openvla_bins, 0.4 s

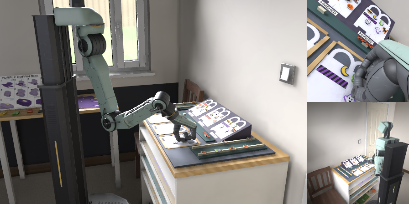R 156 198 1390, 3 95 30, 97 -10 22, 0, tips 22 47 129, 25 63 130, 8 53 89, -13 48 79. Base. Camera 619, -2 -95 -30

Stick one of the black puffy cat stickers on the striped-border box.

152 109 108 128 128 128 16 128 118 130 127 140 128 128 128 129 128 128 129 128 128 128
